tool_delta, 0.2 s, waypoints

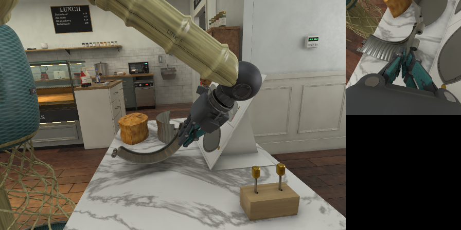R 23 218 554, -53 71 46, 84 49 23, 4. Camera 316, -1 26 96, 100 6 0

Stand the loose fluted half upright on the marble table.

R506492486493478501496
